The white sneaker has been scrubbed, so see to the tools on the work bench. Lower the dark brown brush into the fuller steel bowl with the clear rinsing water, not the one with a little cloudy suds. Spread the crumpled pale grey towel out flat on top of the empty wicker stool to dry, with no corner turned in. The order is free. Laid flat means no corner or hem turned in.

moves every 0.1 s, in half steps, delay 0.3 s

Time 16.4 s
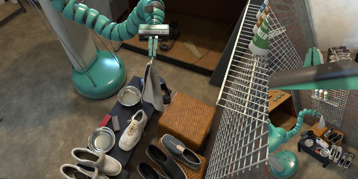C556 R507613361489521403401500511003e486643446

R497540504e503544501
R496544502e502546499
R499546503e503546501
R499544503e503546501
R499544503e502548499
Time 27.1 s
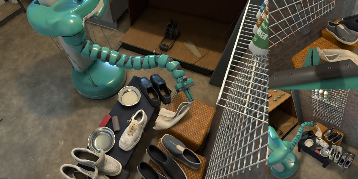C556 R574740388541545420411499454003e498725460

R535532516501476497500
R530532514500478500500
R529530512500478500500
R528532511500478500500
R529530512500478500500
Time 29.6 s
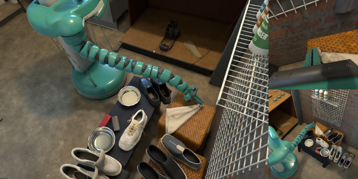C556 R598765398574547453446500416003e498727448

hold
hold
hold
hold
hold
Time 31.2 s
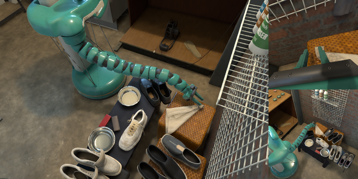C556 R595761398574547452446500416034e495731447

R442496460516526514496
R443502462518526518500
R442500460518528518500
R442500460517528516500
R441500463517526516500
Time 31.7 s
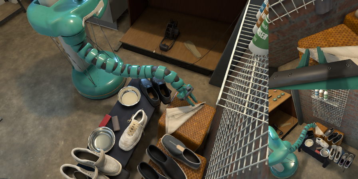C556 R581758391560560448432504426026e492731446

R442498464517526516500
R442500464518526518500
R443500466518524518500
R446498469514522515500
R457498477511518513500
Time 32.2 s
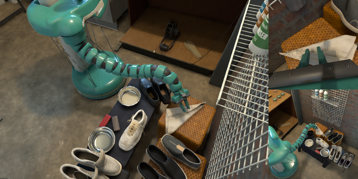C556 R566759382539576447417504445026e492723440

R470500486509514509500
R485498492
hold
hold
hold
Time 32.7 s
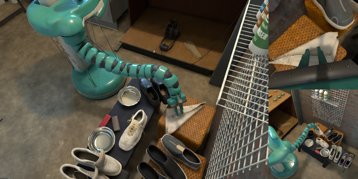C556 R555760375522585451408501460026e493715433

hold
hold
R503496501
hold
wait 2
R499518503
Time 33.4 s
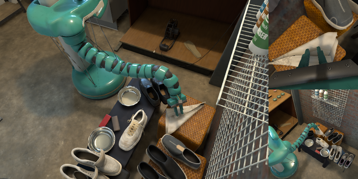C556 R555759375522585452408500460026e493713433

R499536503500502500500
R501542502
R501534502498502501500
R499526503
R499518503500500500500
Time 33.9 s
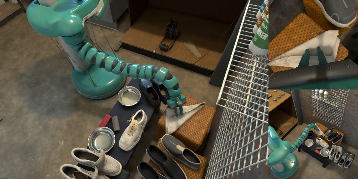C556 R555764375521585452408500461026e493715433

R498508501500500500497
hold
R500500500500500500495
R500500500500500500495
R498500501500500500495
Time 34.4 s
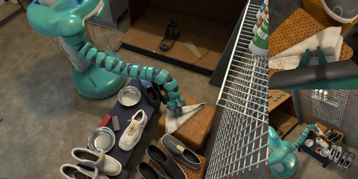C556 R555770376520585451408500461023e493718434

R499500503500500500495
R500500500500500500495
R500500500500500500496
R498498501500500500497
R498500501500500500497
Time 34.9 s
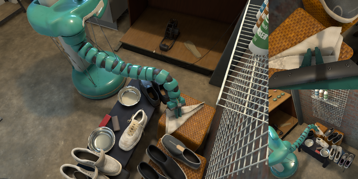C556 R555770376520585451408500461012e493718434

R500500500
R500500500500500500497
hold
hold
hold
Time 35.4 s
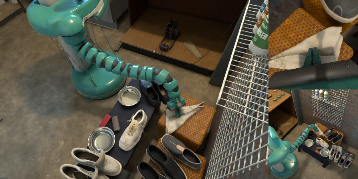C556 R555770375520585451408500461003e493718433

hold
R497480513500500500504
R496460522500502500500
R496452531
R496454536
R497458544501504502500
R498464550
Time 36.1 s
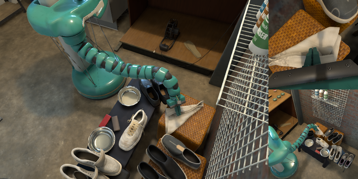C556 R554765378520585451408500462003e493719435

R498466555498504501500
R499472556498506501500
R505478560
R512484559501506502500
R520494557501506502500
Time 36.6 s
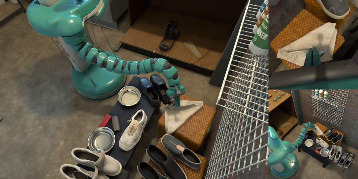C556 R554756391519585450407500464003e494718444

R524498553500506500500
R526500552499506498500
R524504548500506500500
R522506545500504500500
R519502538500504500500
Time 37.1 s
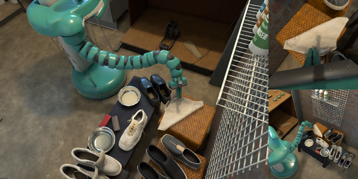C556 R559754405516585450405500470003e498714455

R513500525
hold
hold
hold
hold
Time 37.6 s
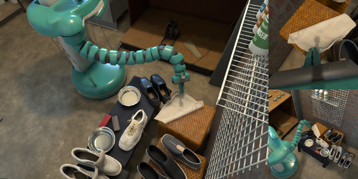C556 R564755414514585449404500473003e503709461

hold
hold
R498500501
hold
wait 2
R508482480492494497500
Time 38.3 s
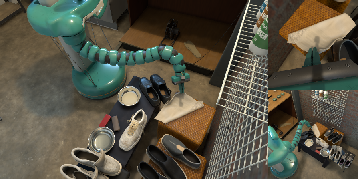C556 R564755414514585449404500473003e502709461

R517466458486488494500
R521460445482486491500
R523462444479484490500
R522468442479482490500
R524474441481482489500
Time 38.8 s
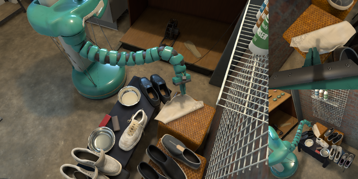C556 R566751408519581445405500467003e502709460

R522480442480482488500
R522484442479482486500
R522488442480484488500
R523490444480482488500
R521494445482482487500
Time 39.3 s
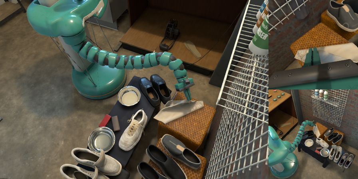C556 R572745390536567435412500452003e499715451

R519498448484482486500
R518500451484484486500
R516500452484484486500
R514502453484484486500
R512506453487484487500
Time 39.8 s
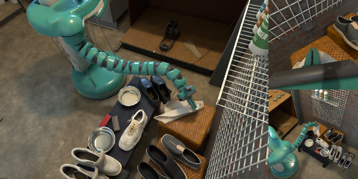C556 R577744377550554432419500441003e496720443

R512508458487484487500
R512508461488484486500
R512508462488484486500
R510508462489486487500
R509506464489486487500
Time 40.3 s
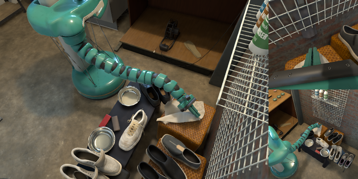C556 R581747363565538434429500430003e490727431

R508504471490488489500
R504504485495492494500
hold
hold
R500496504
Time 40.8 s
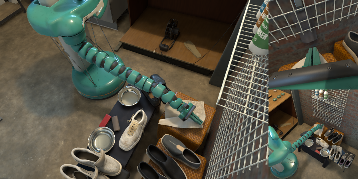C556 R583750354574526438436500423003e489726425

hold
hold
R496496502
hold
R496496502
hold
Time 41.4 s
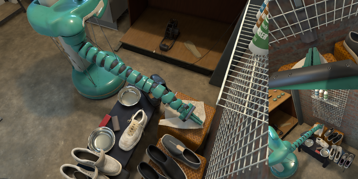C556 R583750354575526439437500422003e489724424

hold
hold
hold
R498496501500500500540
R498496501500500500540
R498496501500500500540
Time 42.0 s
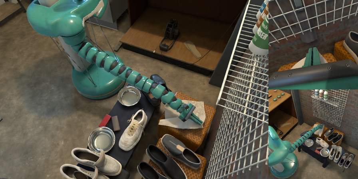C556 R583750354575526439437500423003e489725424

R497498504500500500531
R497496504
hold
R498494501
hold
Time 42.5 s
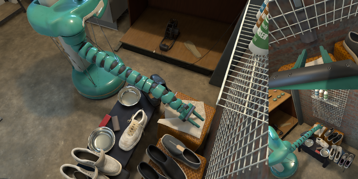C556 R583750354575526439437500423044e489725424

hold
hold
R492494506498500501500
R483490515
R477490521
R476490519e470532504
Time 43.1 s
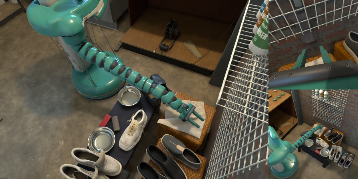C556 R583750354575526439437500423044e488725424

R476492523501500502536e476524510
R472498543510498511500
R470506564517496521500
R472516570520496526500
R482520567521498528500
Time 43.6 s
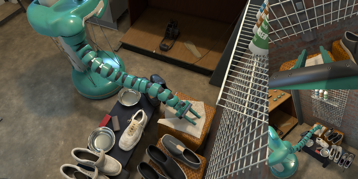C556 R578748359574527439437499423044e481736426

R486524565522498531500
R485526568522496531500
R484522566520496530500
R486518561519498529500
R488514547516498523500
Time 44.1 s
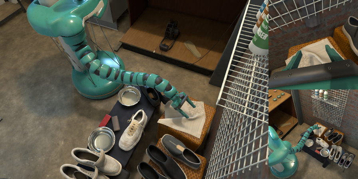C556 R572752376567553448439500421080e481732434

R490510534513498516500
R495508521507500510500
hold
hold
hold
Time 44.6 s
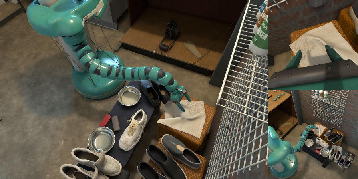C556 R569757389555573460441500419080e484725437

hold
hold
R501496502
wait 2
R501500502501498502496
R503508505504496507500
R504520507508492512500e504462464
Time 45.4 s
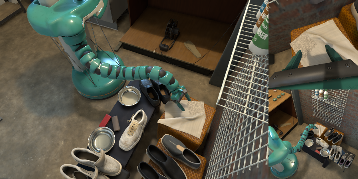C556 R569757390554574460441500419080e484723437

R503532510511488517500e506444454
R501542511513488521500e517434458
R499540512512490519500e525442470
R497534508511494513500e521458485
R495530507506496508500
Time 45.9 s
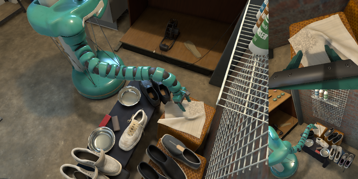C556 R570763392548582468446499416076e486716431

R496524504
R497514504501500502500
hold
hold
hold
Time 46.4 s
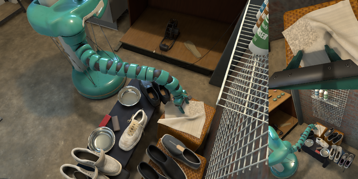C556 R570772393542587475450500413076e490708426

R504500500498502496500
R512500501496506493500
R514500502495508494500e509500513
R514500502495508494500e513482512
R515500499494506492500e511482508
R515500499494506492500e512486510
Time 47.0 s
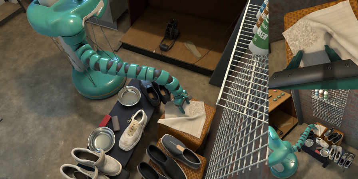C556 R571772393544586473448500415076e491708428

R516500501496508491500e511498513
R515500499496508493500e512508514
R514500502495508494500e510520515
R514500502494508492500e505524515
R513500503494508492500
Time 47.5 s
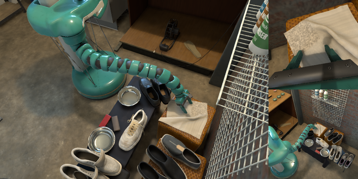C556 R575772392548581466442500419076e494705431

R510500502495508494500
R509500504495510494500
R509500504495510494500
R509500504496510496500
R507500505496510496500
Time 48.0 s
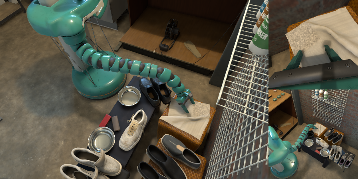C556 R579771392550576459436500423076e495711435

R507500505493510495500
R507500505493510495500
R506500504496510496500
R505500506496510496500
R504500504493510495500
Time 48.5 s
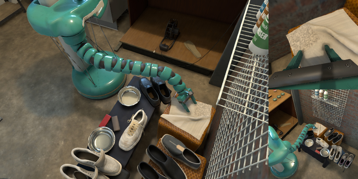C556 R581771393549572452430500428076e496716440

R505500506493510495500
R506500504496510496500
R505500506496510496500
R501500506
hold
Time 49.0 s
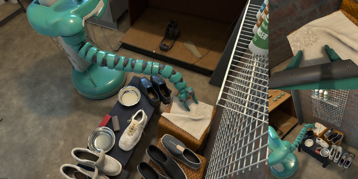C556 R583771394548567443424500436076e501718448

hold
R496500502
hold
R498500501
hold
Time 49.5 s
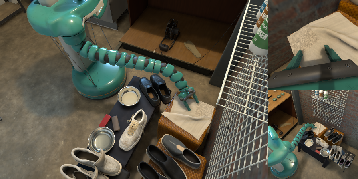C556 R584771395547566441421500438076e502717450

hold
R498500505499504498500
R496500511496508496500
R495500516494510496500
R496500515493510495500
